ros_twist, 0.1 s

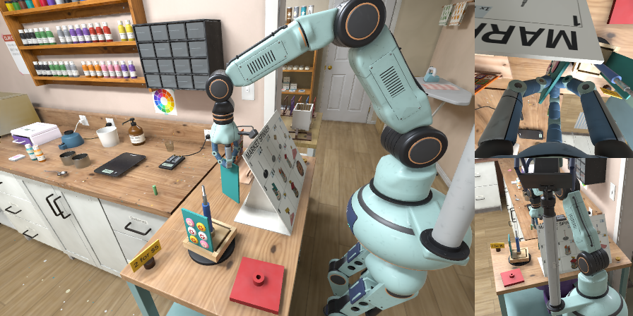R 509 149 229, 0 -3 -100, 44 90 -3, 1, tips 0 -12 146, 6 4 144, -5 4 146. Base. Camera 239 721 603, 33 -81 -49, -93 -35 -5

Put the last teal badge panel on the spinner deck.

twist: {linear: {x: 0.003, y: 0.217, z: -0.056}, angular: {x: 0.01, y: 0.02, z: 0.72}}
gripper: {position: 0.003}
thumb: {thumb_x: 0.000, thumb_y: 0.000, thumb_z: 0.000}
index: {index_x: 0.000, index_y: 0.000, index_z: 0.000}
middle: {middle_x: 0.000, middle_y: 0.000, middle_z: 0.000}
cmd_vel: {linear: {x: 0.000, y: 0.000}, angular: {z: 0.00}}
